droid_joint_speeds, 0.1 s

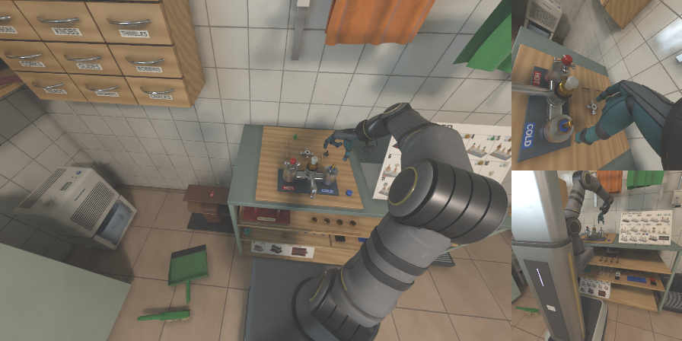R joints 33 19 13 91 35 60 -84, 510 -70 935, 0 0 -100, 67 74 0, 46, tips 13 -1 104, 13 78 105, 5 36 63. Torso joints 438. Base. Camera 16 165 1405, 63 6 -77, 9 -100 0

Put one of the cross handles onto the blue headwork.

[-0.31, 0.48, 0.01, -0.66, -0.21, -0.03, 0.39, 0.53, 0.001, 0.025, 0.000, 0.000, -0.022, -0.002, 0.000, -0.001, -0.010, 0.000, 0.000, 0.000, 0.00]
